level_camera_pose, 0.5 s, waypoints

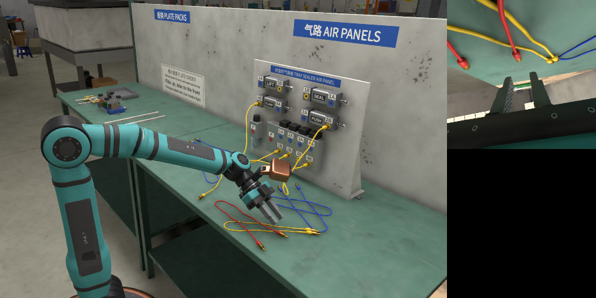R 178 686 964, 60 60 -52, 65 0 76, 28. Base. Camera 1597, 0 41 91, 100 0 0
R544672491560560448565500576028 B500500500

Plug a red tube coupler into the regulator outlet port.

R546681488560560447566500575020
